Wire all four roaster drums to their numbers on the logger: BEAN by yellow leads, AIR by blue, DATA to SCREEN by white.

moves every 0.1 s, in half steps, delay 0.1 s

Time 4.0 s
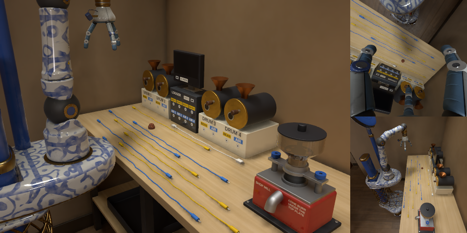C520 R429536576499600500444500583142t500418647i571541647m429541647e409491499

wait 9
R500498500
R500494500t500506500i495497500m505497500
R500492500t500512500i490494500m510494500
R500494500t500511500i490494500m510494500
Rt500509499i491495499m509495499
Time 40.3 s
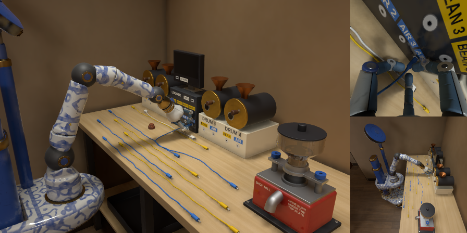C520 R514638605556574537577470443017t500483632i514508632m486509632e412560545

Rt500501500
hold
R500498500
R498496499
R493494497t500497500i503501500m498501500
R480486490t500494500i505502500m496502500
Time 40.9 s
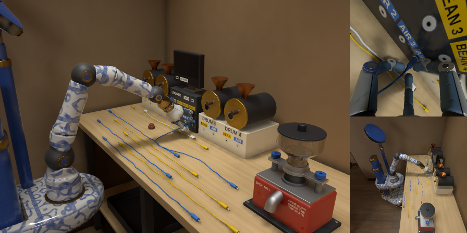C520 R514637604556574537577471443020t500483632i515509633m484509633e412560545

R466476482i504502500m496502500
R449468481
R435464489
R419466508
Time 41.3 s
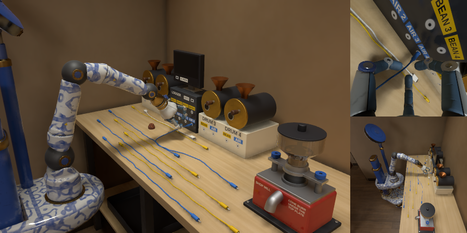C520 R507633602556574537577470443029t500477632i520511633m481511633e405557541

R409472528499502502500
R403482553
R403492573
R410498578500494500500
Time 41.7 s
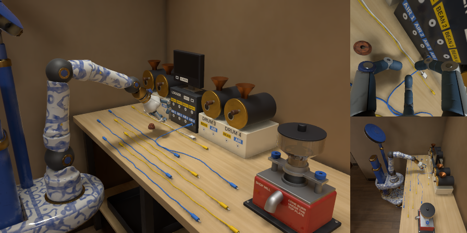C520 R485627610556574537577471443030t500477632i520511633m480511633e393554534

R419498571500486500500
R430498560498472499500
R435498558498458499500
R432498561500448500500
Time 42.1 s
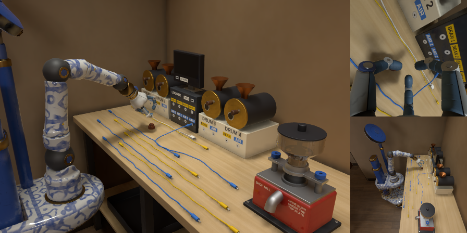C520 R469626623552574542582469452030t500477632i520511633m480511633e390554534

R426498565500444500500
R423498568499442497500
R423498568499442497500
R424498570498440499500
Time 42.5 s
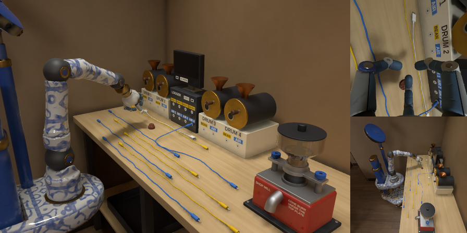C520 R451626639530574560594467493030t500477632i520511633m480511633e390554535

R426496571498440499500
R426498571498440499500
R424500570498442499500
R426506571496442500500
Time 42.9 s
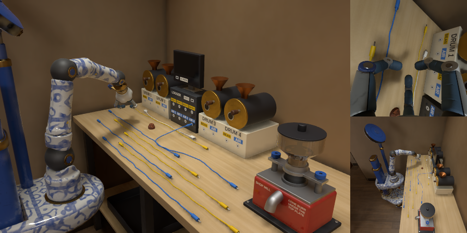C520 R433626654503576565588467534030t500477632i520511633m480511633e394555543

R427510572496442500500
R434516566497446501500
R441522560498450499500
R451528551498456499500
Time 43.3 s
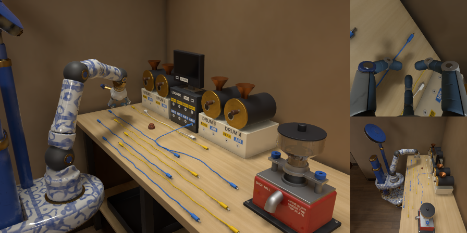C520 R419628667480578560569468565030t500477632i520511633m480511633e401560557

R462530541497466501500
R475530529499478502500
R486526518
R494516508
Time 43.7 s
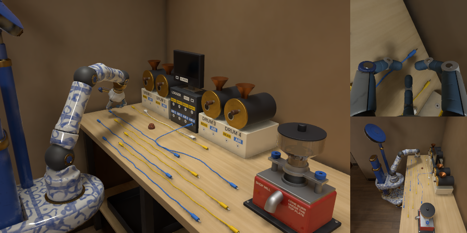C520 R409636677465579551550470581030t500477632i520511633m480511633e406568569

R497506503
hold
R500500500
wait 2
R492510514500498500500t500505500i496498500m504498500
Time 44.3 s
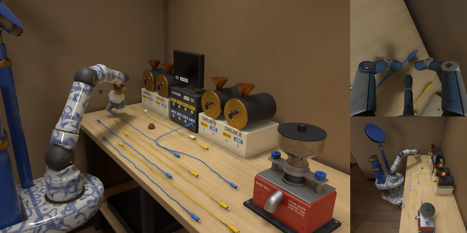C520 R409637678465579551550469581030t500477632i520511633m480511633e406569570

R485520526
R481528531500498500500t500505500i496498500m504498500
R482528529t500504500i496498500m504498500
R487526521500498500500t500498500i499500499m501500499
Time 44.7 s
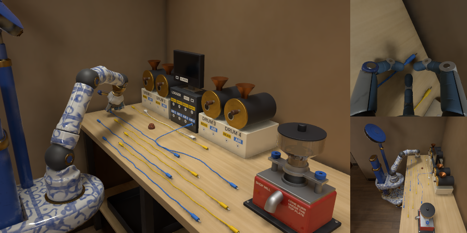C520 R407640681465579551549469582023t500481632i517510633m483510633e407572574

R493524512t500501499i496498498m503498498
R496514505t500501500i498499500m502499500
R499508502t500504501i497498501m503498501
R500506500t500504501i497498501m503498501
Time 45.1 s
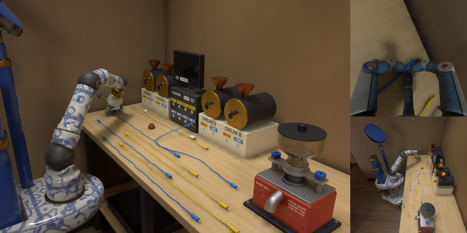C520 R404646685464579550548470582016t500483632i513508632m487508632e407575578

Rt500504500i496497500m504497500
Rt500504500i496497500m504497500
R501506503t500504500i496497500m504497500
Rt500500499i498499499m501499499
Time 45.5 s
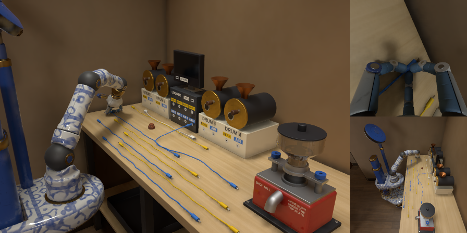C520 R404646685464579550548470582007t500487632i510505633m490506633e407575578

Rt500503498i495497496m504497496
hold
hold
R501490498t500503498i498499500m505497496
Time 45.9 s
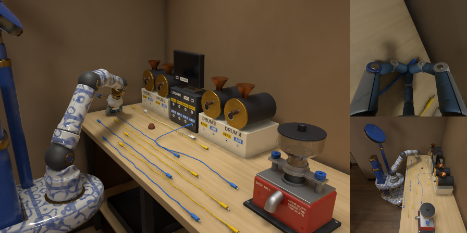C520 R404646686464579550548470582005t500488632i507504630m491506632e407575578

R504476495
R512460486501508498500t500505497i497499500m507495495
R522456477503516499500i496498497
R535456462503522499500
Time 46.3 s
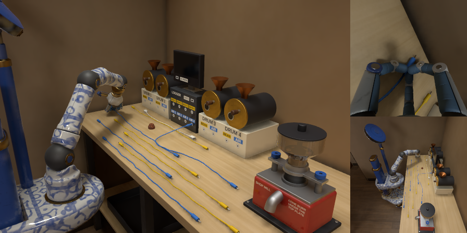C520 R405642684466579551550469581002t500489632i506503630m492506632e406573576

R550460447503530499500t500505497i496498497
R562464433503538499500i495498498m507495495
R570472423503542499500
R580478416503546499500t500506497i494497497m508494494
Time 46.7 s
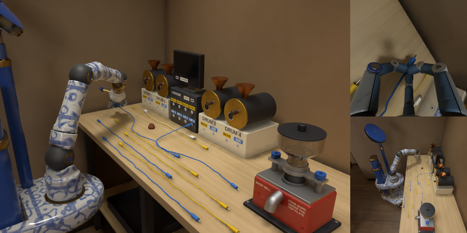C520 R414634676476578558563467570002t500489632i505503630m492506632e402563562

R584484411503548499500t500507496i493497496m509494493
R587490410503548499500t500508495i493496495m510493492
R586494412503548499500
R587498410502548501500i493496495
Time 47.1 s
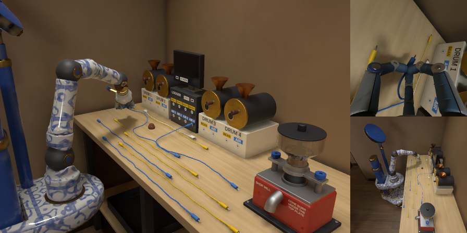C520 R434629655501576565585465539001t500489633i505502630m492506633e396556546

R587500410502548501500
R589502413504548500500
R591504416504548500500
R592506419504550502500
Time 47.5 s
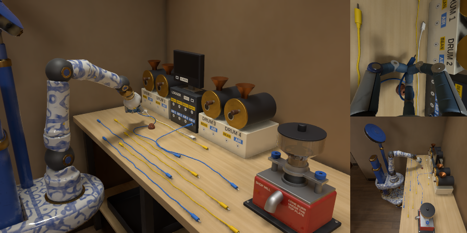C520 R454629635524574563594465506001t500489633i505502630m492506633e392554535

R595508422504550502500
R593510432504546500500
R589514441504542500500
R584516454502538501500
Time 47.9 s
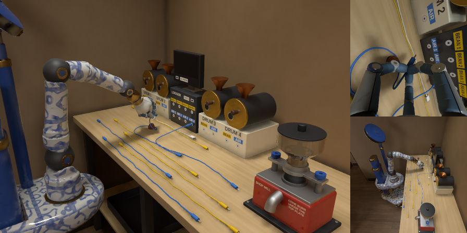C520 R474630618544572554590467471001t500489633i505502630m492506633e392554533

R578518467502534501500
R570520481502530501500
R559520492503524499500
R544518503503514499500
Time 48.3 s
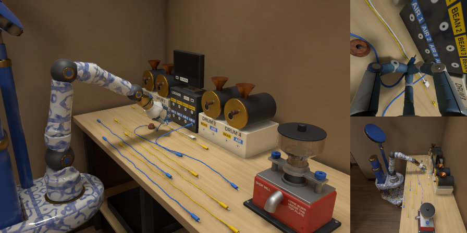C520 R491634610556571543580469448001t500489633i505502630m492506633e397555538

R529514508e516508528
R517510505t500507496i494497496m509494493
R509504504t500506496i495498497m508494494
R504502502
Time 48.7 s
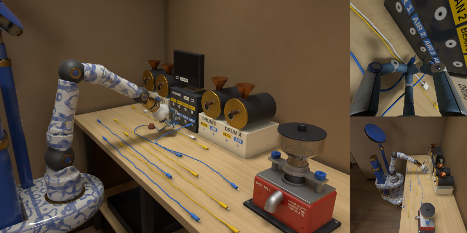C520 R498637610558571540576469443001t500489633i505502630m492506633e401557544

hold
hold
hold
hold
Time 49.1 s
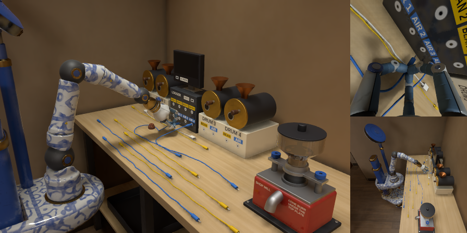C520 R499638611558571540576469443001t500489633i505502630m492506633e402557544

hold
hold
hold
hold
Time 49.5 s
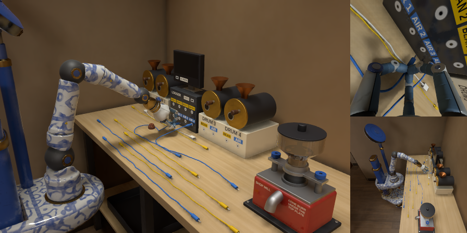C520 R499638611558571540576469443001t500489633i505502630m492506633e402557544

hold
hold
hold
hold
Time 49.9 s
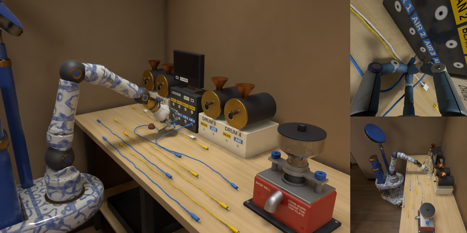C520 R499638611558571540576469443001t500489633i505502630m492506633e402557544

R507498505502504496500
R511494511506506492500
R511492515506506490500
R512494513506506490500
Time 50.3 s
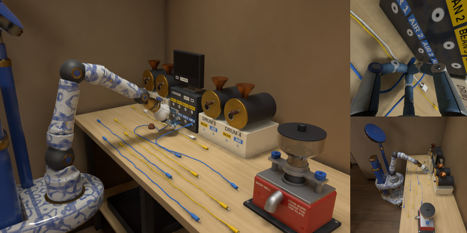C520 R500637612561568540574468441001t500489633i505502630m492506633e401557546

R513500510505504493500
R512504503
R511506500
R510506502
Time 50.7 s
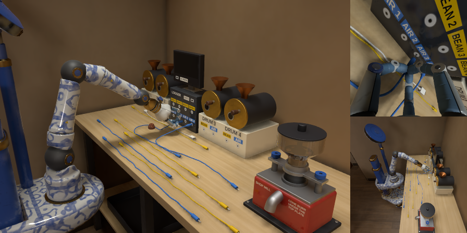C520 R503637614566564540571467438001t500489633i505502630m492506633e401558549

R510504502
R507504503
R506500502
R505498504
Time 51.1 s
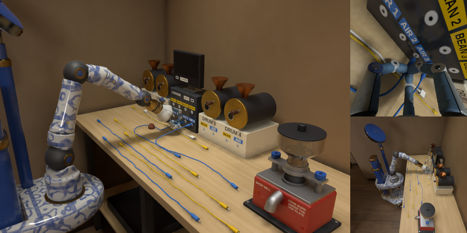C520 R505638614566564540571467438001t500489633i505502630m492506633e403559550

R503498503t500507496m509494493
R503498503t500507495i493497496m510493492
Rt500508495i492496495m511493491
hold
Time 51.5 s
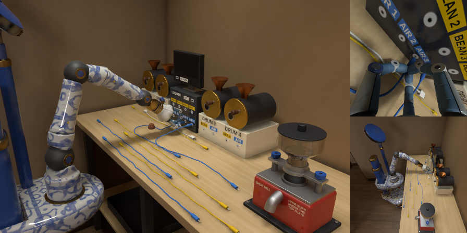C520 R505637615566564540571467438001t500489633i505502630m492506633e404559550

hold
hold
hold
R504500502t500512491i488494490m516490486
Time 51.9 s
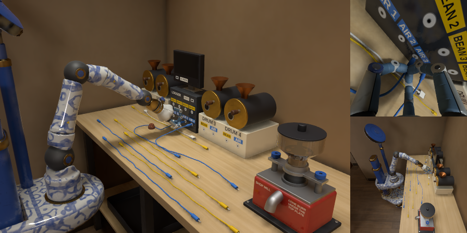C520 R505637615566564540571467438001t500489633i505502631m492505633e404559550

R507502505t500514490i486492488m518489484
R508502506i486492487m518489483
R508498506
R510498506
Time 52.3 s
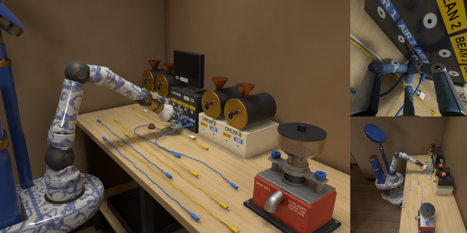C520 R506638615565564540571467438001t500489633i504502630m492505633e404559551

R512500507
R514500508
R514500508
hold
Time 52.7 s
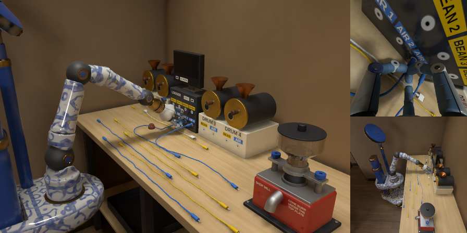C520 R507638616565564540571467438001t500489633i504502630m491506633e405560551

hold
hold
hold
R504500502
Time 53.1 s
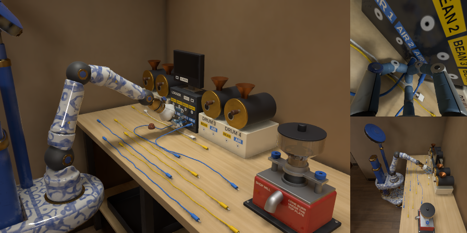C520 R507638616565564540571467438001t500489633i504502630m491505633e406560551

R497500497i487493489
Rt500509493i492496493m513492488
Rt500500497i502502499m502498495
Rt500494499i510506502m494502498
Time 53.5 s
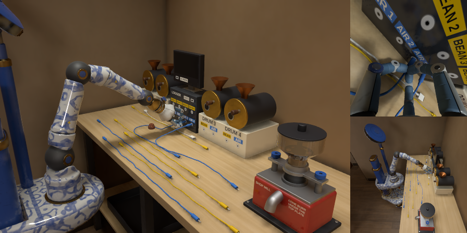C520 R507638616566564540571467438001t500490633i504502630m492506634e405559551

Rt500493500i511507503m492503499
Rt500493501
Rt500497500m496502501
Rt500499500
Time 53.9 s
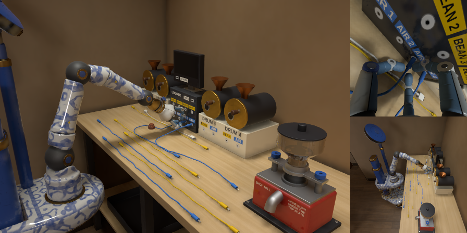C520 R507638616566564540571467438017t500483632i514508632m486508632e405559551

hold
Rm500500501
R498498499
R496498498
R493496495t500497500i503501500m498501500
R483488489500498500500t500495500i505503500m496503499
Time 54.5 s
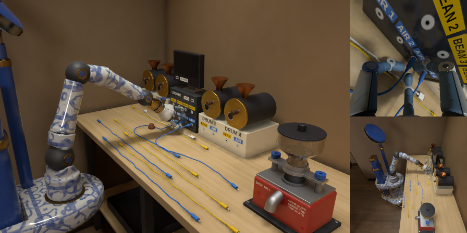C520 R506637616566564540571467438020t500482632i515509633m484509633e404559551

R467480480498492499500i504502500
R452476474496482498500m497502500
R440472473496472498500
R426468480494464498500
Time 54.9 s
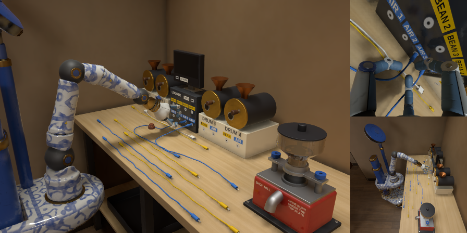C520 R499634612563564544574465443029t500477632i520511633m481511632e400556542

R414470495493460497500
R401478516492454499500
R391486535491448501500
R387492544491446501500
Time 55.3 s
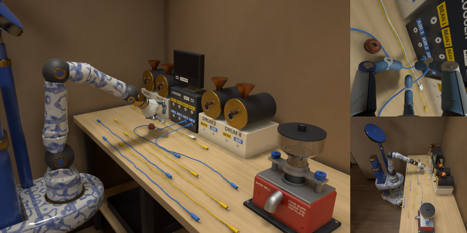C520 R484629610553565555585462464030t500477632i520511633m480512633e390553531

R384494545490444503500
R384492545490444503500
R386494546488444504500
R390498546488448504500
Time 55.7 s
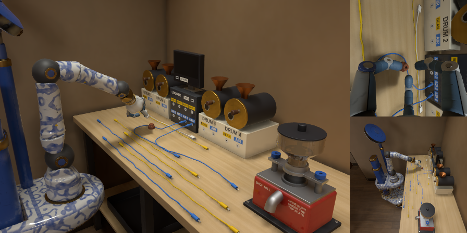C520 R456627621525570567592460507030t500477632i520511633m480512633e383553528

R400502543490452504500
R412510542490456504500
R425520541491460505500
R442528537491466505500
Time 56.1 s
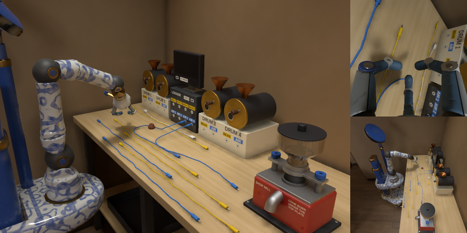C520 R433627630500576565583464542030t500477632i520511633m480512633e384553529

R457534530493472506500
R473534524497482503500
R487530516
R494518508
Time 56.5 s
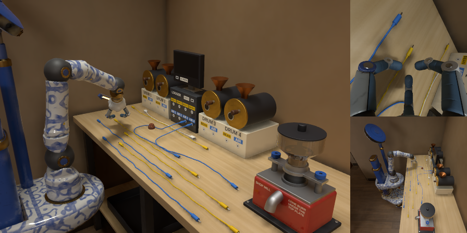C520 R423635637485579560574469560030t500477632i520511633m480512633e392554535

R498508504
hold
hold
R500500500
